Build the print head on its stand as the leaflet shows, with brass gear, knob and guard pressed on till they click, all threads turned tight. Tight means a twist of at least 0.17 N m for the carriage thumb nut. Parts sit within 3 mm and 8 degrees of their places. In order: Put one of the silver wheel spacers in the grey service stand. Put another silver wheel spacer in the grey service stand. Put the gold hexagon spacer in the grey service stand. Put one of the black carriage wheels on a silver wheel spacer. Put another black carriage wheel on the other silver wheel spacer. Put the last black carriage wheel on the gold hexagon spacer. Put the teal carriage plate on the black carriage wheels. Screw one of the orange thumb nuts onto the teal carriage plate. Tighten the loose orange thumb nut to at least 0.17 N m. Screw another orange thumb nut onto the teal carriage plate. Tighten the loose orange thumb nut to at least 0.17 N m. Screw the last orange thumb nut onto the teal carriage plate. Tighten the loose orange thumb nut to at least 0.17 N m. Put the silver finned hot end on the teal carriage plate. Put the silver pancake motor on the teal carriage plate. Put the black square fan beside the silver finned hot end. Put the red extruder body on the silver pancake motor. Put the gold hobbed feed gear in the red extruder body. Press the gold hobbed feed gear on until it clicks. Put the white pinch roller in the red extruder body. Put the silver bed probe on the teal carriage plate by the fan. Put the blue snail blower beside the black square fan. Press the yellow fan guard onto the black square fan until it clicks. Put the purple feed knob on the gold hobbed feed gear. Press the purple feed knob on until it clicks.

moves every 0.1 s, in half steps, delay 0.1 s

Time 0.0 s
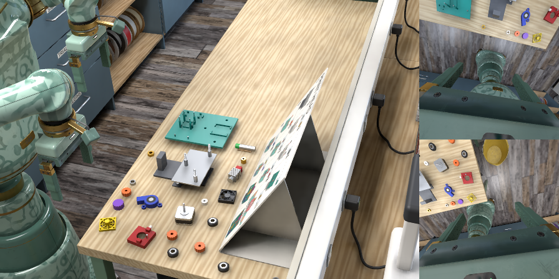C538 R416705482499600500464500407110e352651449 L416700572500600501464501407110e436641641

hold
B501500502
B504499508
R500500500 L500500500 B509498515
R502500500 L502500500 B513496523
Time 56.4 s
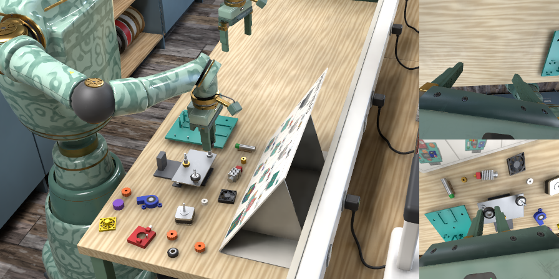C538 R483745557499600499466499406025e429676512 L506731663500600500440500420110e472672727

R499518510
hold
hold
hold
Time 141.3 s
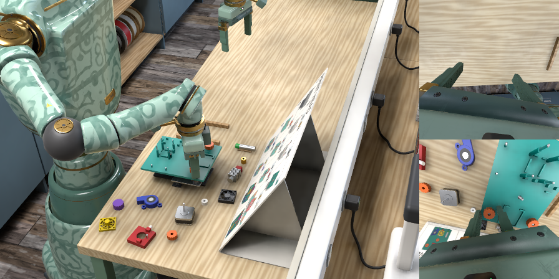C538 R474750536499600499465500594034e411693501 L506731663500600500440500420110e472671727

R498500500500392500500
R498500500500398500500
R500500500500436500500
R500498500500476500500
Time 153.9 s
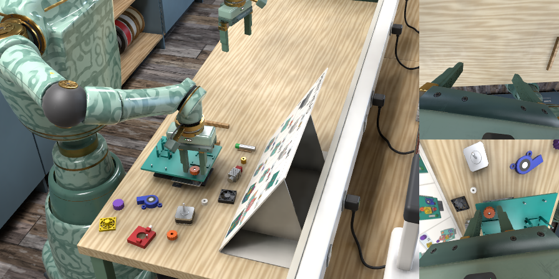C538 R474750536499600499400499509034e416671500 L506731663500600500440500420110e472672727

R498498502500396500500
R498498502500396500500
R500500500500394500500
R500500500500394500500
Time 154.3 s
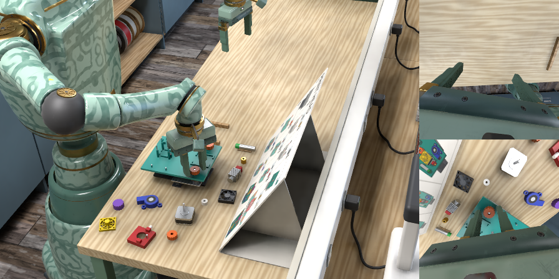C538 R474750536499600500417499444034e415674500 L506731663500600500440500420110e472672727

R500500500500396500500
R500498500500396500500
R498500500498394500500
R498500500498394500500
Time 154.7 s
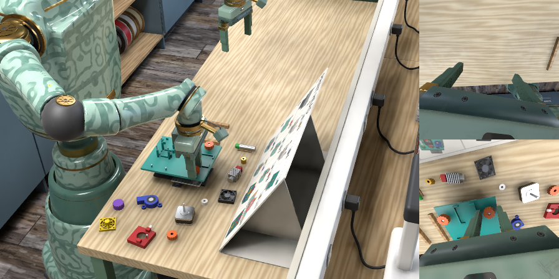C538 R474750536499600500480500402034e414678499 L506731663500600500440500420110e472672727

R498500500500396500500
R500498500500396500500
R500500500500394500500e500508502
R500500500500394500500
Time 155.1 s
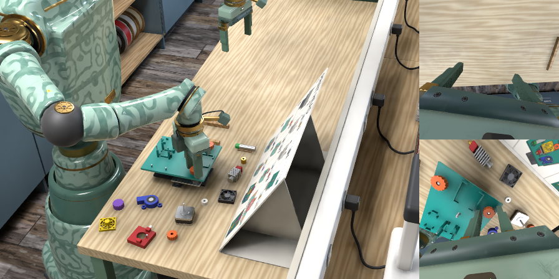C538 R474750536500600500563500422034e413682499 L506731663500600500440500420110e472672727

R498500500500396500500
R498498500498396500500
R498498500498394500500
R500498502500394500500
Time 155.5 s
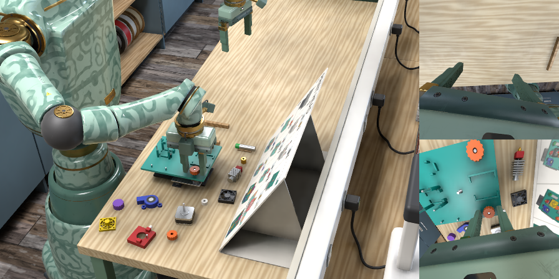C538 R474750536499600499599500489034e413685500 L506731663500600500440500420110e472671727

R500500502500396500500
R500500500500396500500
R498500500500394500500
R498500500500394500500
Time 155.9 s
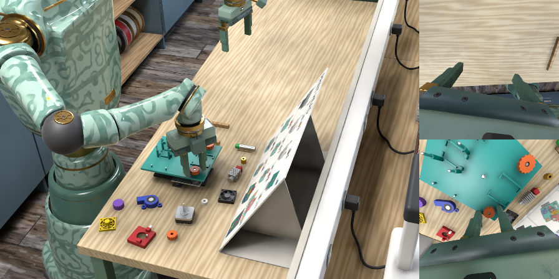C538 R474750536499600499584501554034e412687500 L506731663500600500440500420110e472671727

R498500500500402500500
R500498500500438500500
hold
hold
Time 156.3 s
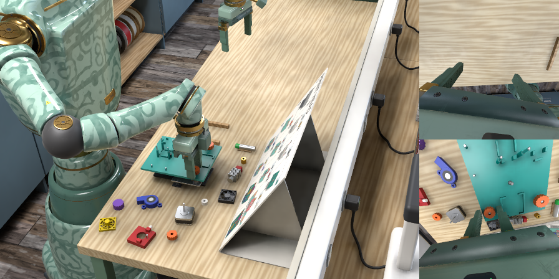C538 R474750536499600500534501594034e412690500 L506731663500600500440500420110e472671727

R498500500500500500478
hold
hold
hold
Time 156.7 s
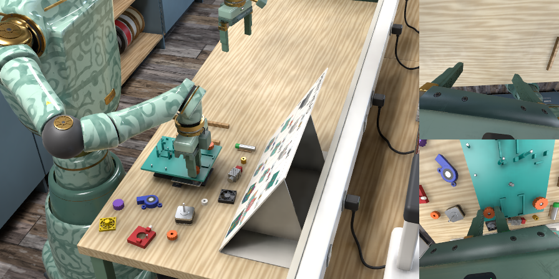C538 R474750536499600500532500595024e412690500 L506731663500600500440500420110e472671727

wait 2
R500500500500544500500
R500500500498586500500
R500500500498604500500
R498498500500604500500
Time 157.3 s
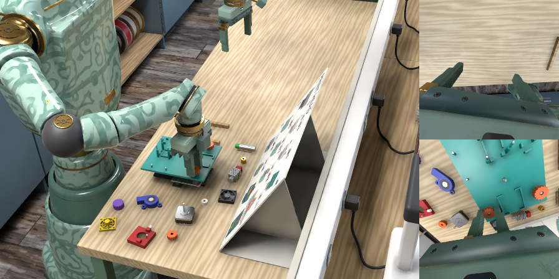C538 R474750536499600500567501574024e412688500 L506731663500600500440500420110e472671727

R498498498500604500500
R498498498500604500500
R500498500500604500500
R500498500500604500500
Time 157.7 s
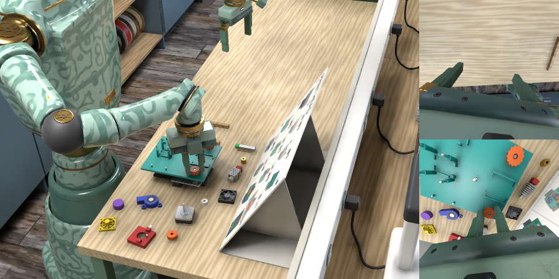C538 R474750536499600500600501507024e413685500 L506731663500600500440500420110e472671727

R500498500500604500500
R498498500500604500500
R498498500500604500500
R498498500500604500500
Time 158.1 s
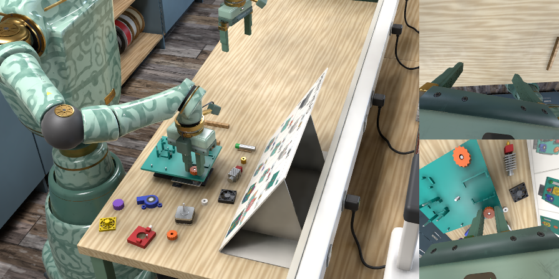C538 R474750536499600500582500443024e413683499 L506731663500600500440500420110e472671727

R498498500500604500500
R498498500500604500500
R498498500500604500500
R500498500500604500500
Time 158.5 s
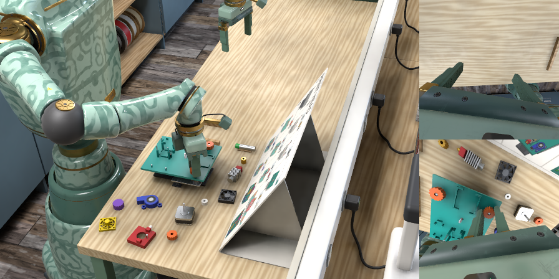C538 R474750536499600499509500400024e414679499 L506731663500600500440500420110e472671727

R500498500500604500500
R500498500500604500500e504476500
R500498500500604500500
R500498500500604500500
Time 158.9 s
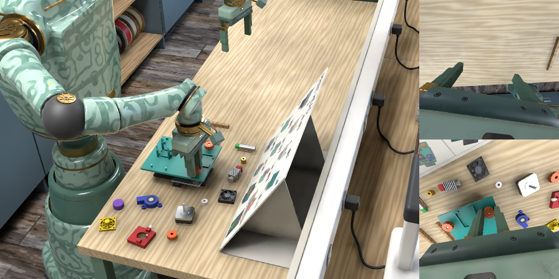C538 R474750536499600500445499416024e415676500 L506731663500600500440500420110e472671727

R500500500500488500500
hold
hold
hold
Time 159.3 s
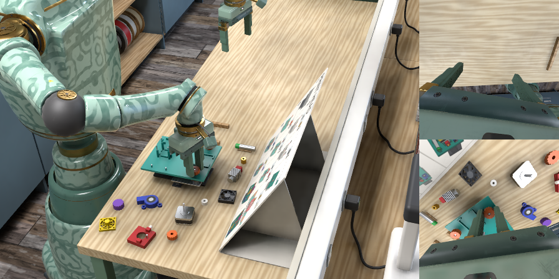C538 R474750536499600499434499425023e415675500 L506731663500600500440500420110e472671727

hold
R498500502500520500500
R500500502500538500500
R500500500500530500500
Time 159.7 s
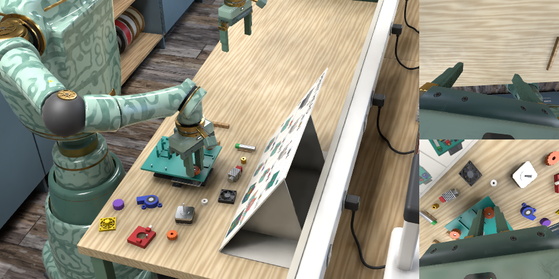C538 R474750536499600499427499432023e415675500 L506731663500600500440500420110e472671727

hold
hold
R500498500500520500500
R500498500500534500500
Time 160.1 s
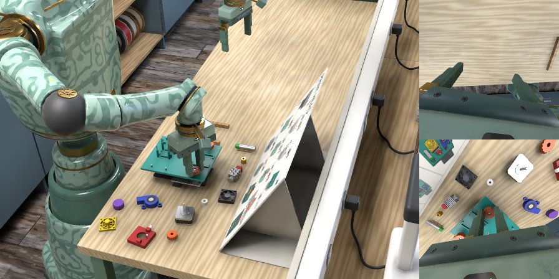C538 R474750536499600499421499439022e416674500 L506731663500600500440500420110e472672727

R500498500500526500500
hold
hold
R500498502500502500511
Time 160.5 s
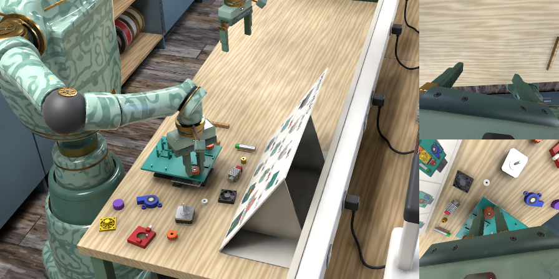C538 R474750536499600500413499452022e416674500 L506731663500600500440500420110e472672727

hold
hold
R498500500
hold
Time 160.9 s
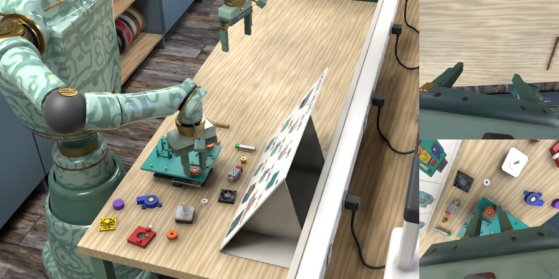C538 R474750536499600500412499452033e416673500 L506731663500600500440500420110e472671727

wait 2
R497476494500490500500
R495456487500476500500
R493464477500458498500
R490484469500444500500
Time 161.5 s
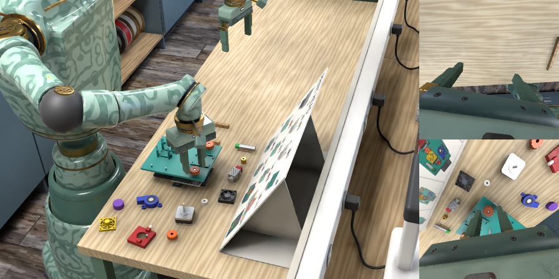C538 R473746535499600500416499445033e414671499 L506731663500600500440500420110e472671727

R488500464500438500500
R490504469500438500503
R487506470500436500500
R489504473500436500500
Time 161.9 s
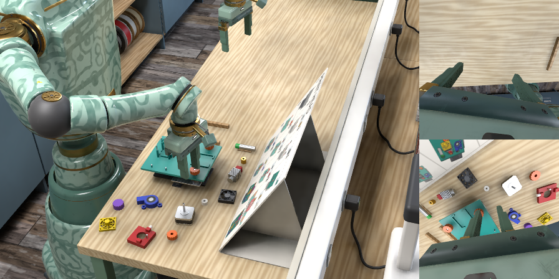C538 R471744527499600500453499412036e408674495 L506731663500600500440500420110e472672727

R491504473500436500500
R491504475500436500500
R491504475500436500500
R491504477498436500500
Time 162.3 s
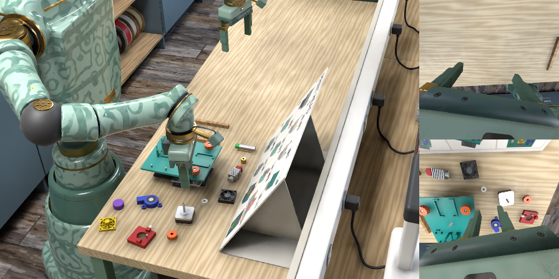C538 R469745522499600500493500400036e405676494 L506731663500600500440500420110e472671727

R491504477498436500500
R491504477500436500500
R493504477500438500500
R491504477500438500500
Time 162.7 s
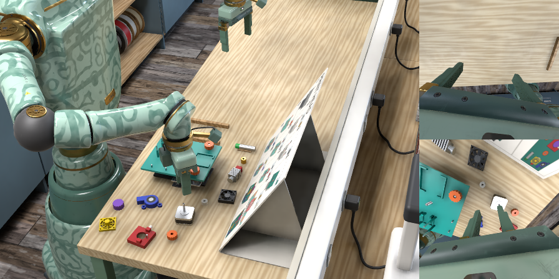C538 R467746516499600500545500410036e401679492 L506731663500600500440500420110e472671727

R493504477500436500500
R491504477500436500503
R491504477500436500500
R491504477500436500500
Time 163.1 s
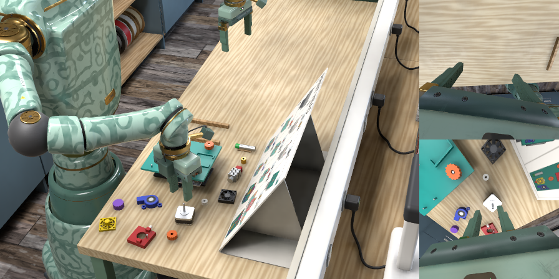C538 R466747512499600500577501436036e398681491 L506731663500600500440500420110e472671727

R493504475500436500500e488500497
R491504475500436500500
R491504475500436500500
R489504473500436500500
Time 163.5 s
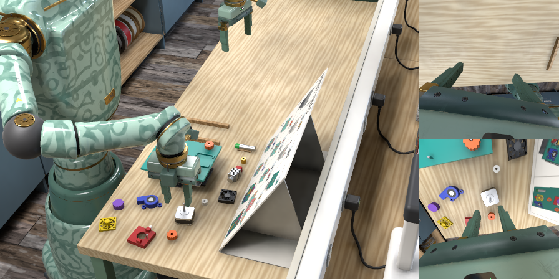C538 R464749506498600500599502484039e395682491 L506731663500600500440500420110e472671727

R491504471500436500500
R489506471500436500503
R488510468500436498500
R488516468500440498500
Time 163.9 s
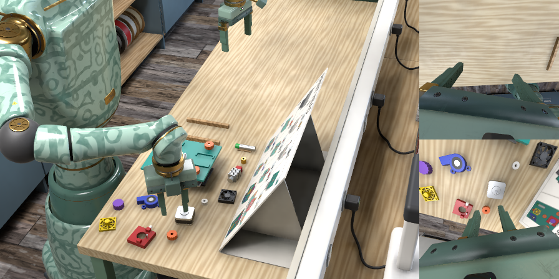C538 R462750500498600500595502531039e392684490 L506731663500600500440500420110e472671727

R491530477500454500500
R496540485500470500503
R499528494498486500503
R500510500
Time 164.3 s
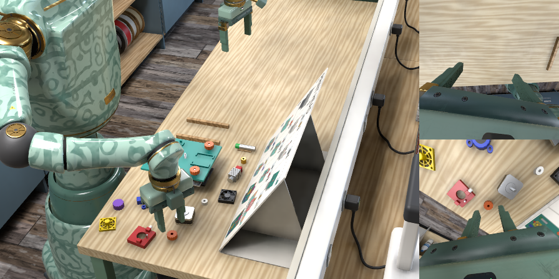C538 R461757495498600500581501558042e391687490 L506731663500600500440500420110e472671727

R498500502
hold
hold
hold
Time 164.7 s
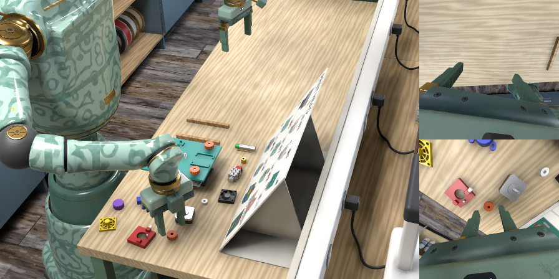C538 R461757495499600500581501558042e391687490 L506731663500600500440500420110e472671727

R498518502502502498500
R498536504
R498538502500502500500
R498528502
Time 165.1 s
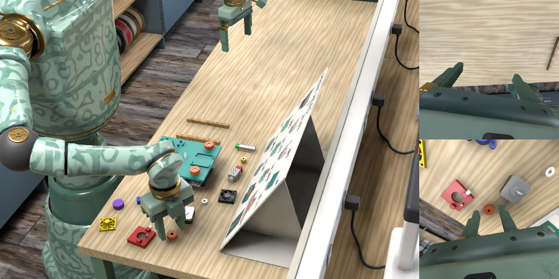C538 R460763496499600500582501557042e391690491 L506731663500600500440500420110e472671727

R500514500
hold
hold
R498498500500500500477
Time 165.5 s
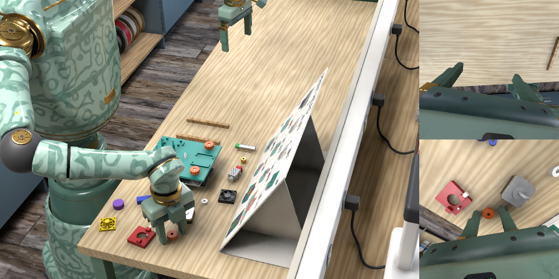C538 R460765496499600500582501557042e391691491 L506731663500600500440500420110e472671727

hold
hold
hold
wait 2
R500476502
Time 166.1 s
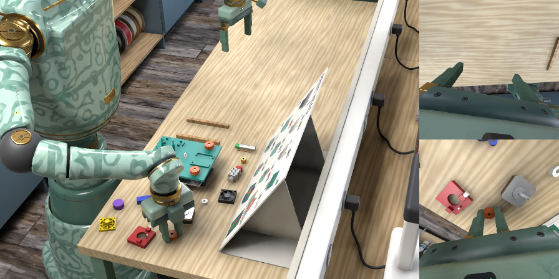C538 R460765496499600500582501557023e391691491 L506731663500600500440500420110e472671727

R500452504
R500432514
R504426533
R507440561500502500500
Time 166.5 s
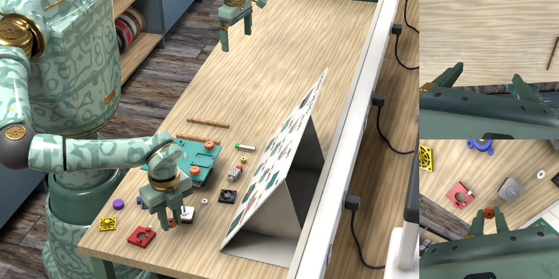C538 R460754498499600500582501557023e390687490 L506731663500600500440500420110e472671727

R510460584e526480503
R512476598
R514484602
R512488602
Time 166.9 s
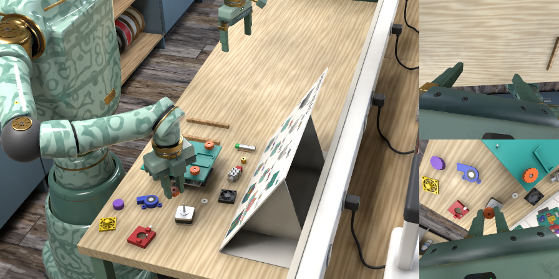C538 R463746516499600500583501556023e395683491 L506731663500600500440500420110e472671727

R512488602502502500500
R512488602
R512488600
R511490592500500500500
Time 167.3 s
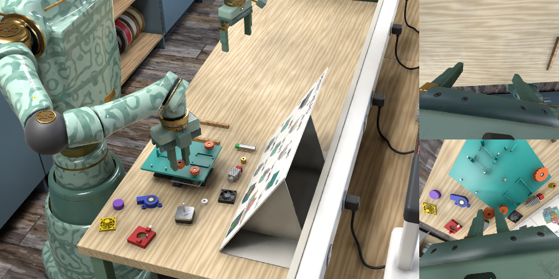C538 R466743540499600500583501556023e409683497 L506731663500600500440500420110e472671727

R511494578
R506510553
R501522526
R499518508
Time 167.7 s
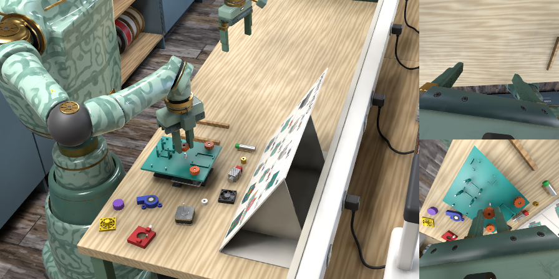C538 R467744552499600499583501556023e416683501 L506731663500600500440500420110e472671727

hold
R500500500
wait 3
R498500500
R498504502
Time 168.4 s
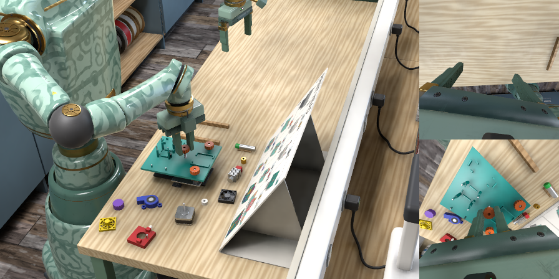C538 R467746552499600500583501556023e416684502 L506731663500600500440500420110e472671727

R500508502
R500508500
R498508500
R498510500
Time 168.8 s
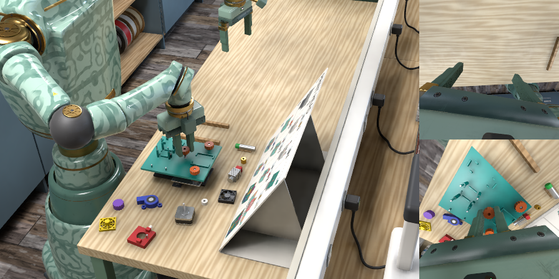C538 R467748552499600500583501556023e416686502 L506731663500600500440500420110e472671727

R500510500
R500508500
R500506500
hold
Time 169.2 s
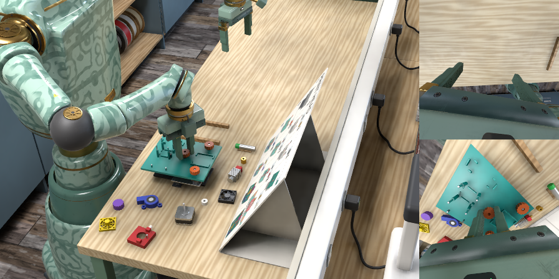C538 R467750552499600500583501556023e416687502 L506731663500600500440500420110e472671727

hold
hold
R500502500500546500490
R500502500500592500500
R500502500500610500500
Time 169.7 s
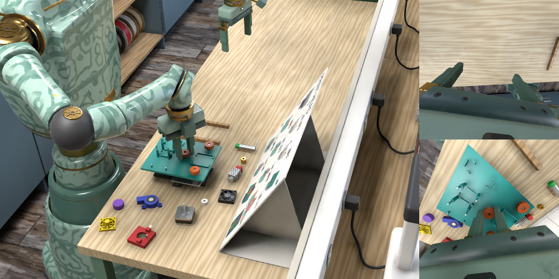C538 R467750552499600500593501536023e416685502 L506731663500600500440500420110e472671727

R500502500500606500500
R500502500500582500500
R500502500500554500500
R500502500500540500500
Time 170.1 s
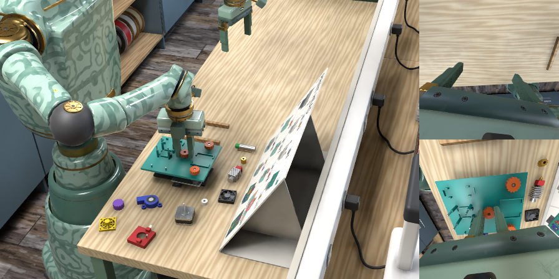C538 R467750552499600500595501470022e417682502 L506731663500600500440500420110e472671727

R500502500500538500500
R500502500500538500500
R500502500500542500500
R500502500500566500500
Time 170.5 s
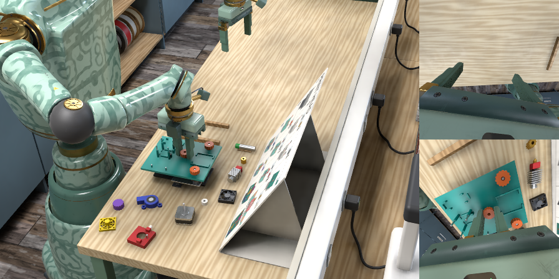C538 R467750552499600500583500444022e417681502 L506731663500600500440500420110e472671727

R502502500500594500500
R502502500500608500500
R502502500500612500500
R502502500500612500500
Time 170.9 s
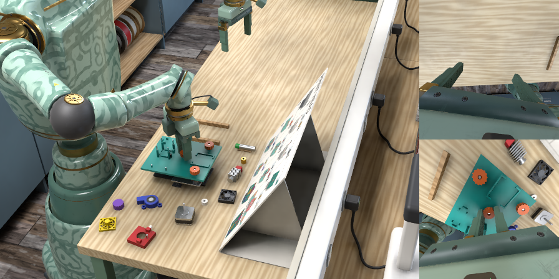C538 R467750552499600500529500404022e418678503 L506731663500600500440500420110e472671727

R502500500500612500500
R502500500502612498500
R502500500502612498500
R502500500500612500500
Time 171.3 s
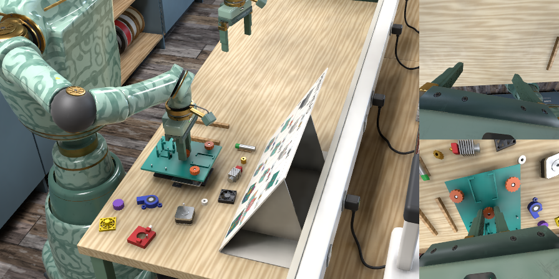C538 R467750552499600500450499414022e419674503 L506731663500600500440500420110e472671727

R502500500500612500500
R502500500500612498500
R502500500500606498511
R502500500500566500500
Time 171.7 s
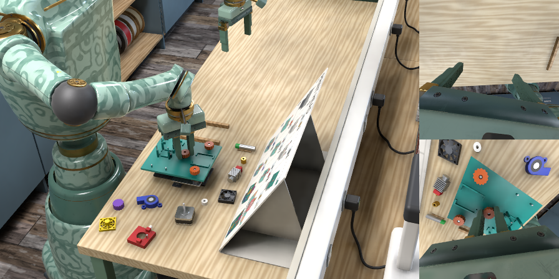C538 R467750552499600500405499469022e420671504 L506731663500600500440500420110e472671727

R500500500500524500500
hold
hold
hold
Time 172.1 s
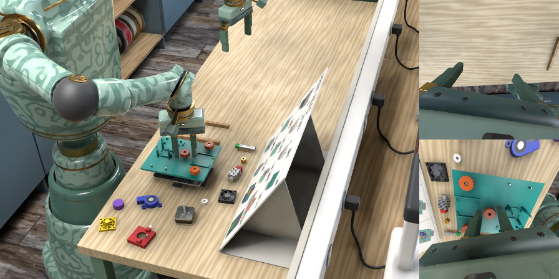C538 R467750552499600500400499498033e421669504 L506731663500600500440500420110e472671727

R500500500500456500500
R500500500500412500500
R498500500500394500500
R498498500500392498500
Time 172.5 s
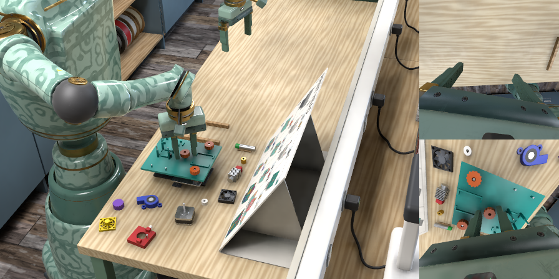C538 R467750553499600500406499467033e421671504 L506731663500600500440500420110e472671727

R498500500500392500500
R500500500500392500500
R500500500500392500500
R500498500500392500500
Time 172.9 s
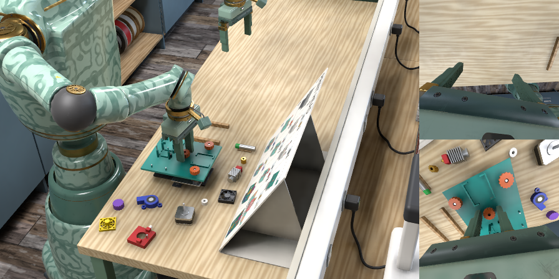C538 R467750552500600500467500406033e419676503 L506731663500600500440500420110e472671727

R498498500500394500500
R498500500500394500500
R498500500500392500500
R500500500500392500500
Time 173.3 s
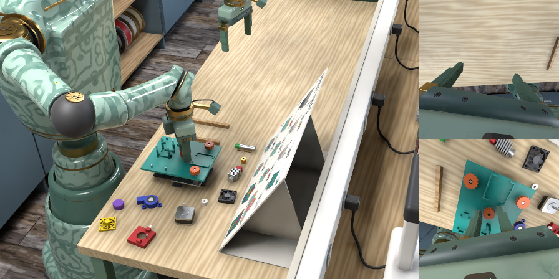C538 R467750552499600500544500410033e418679502 L506731663500600500440500420110e472671727

R500500500500392498500
R498500500500392498500
R498498500498392500500
R500500500498394500500
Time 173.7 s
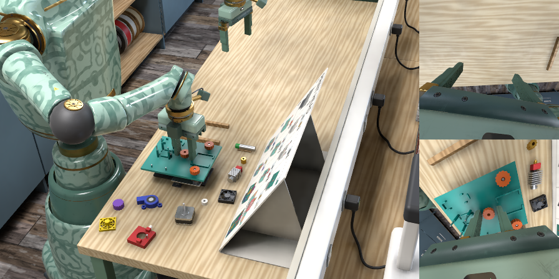C538 R467750552499600500595501470033e417683502 L506731663500600500440500420110e472671727

R500500502500394500500
R498500500500392500500
R500498500500392498500
R500500500500392498500
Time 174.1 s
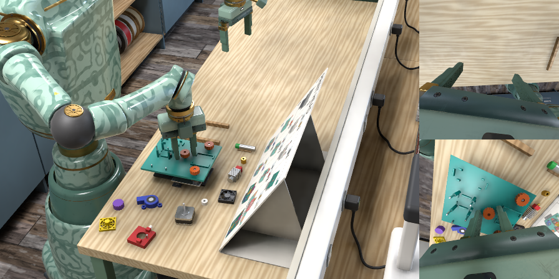C538 R467750552499600500588501547033e416687502 L506731663500600500440500420110e472671727

R498500500500392500500
R498500500500394500500
R500498500500394500500
R498500500500392500500
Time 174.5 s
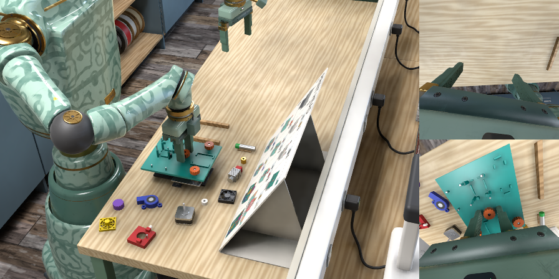C538 R467750552499600500538500593033e416689503 L506731663500600500440500420110e472671727

R500500502500392498500
R500500502500392498500
R500498500500392500500
R498498500500392500500
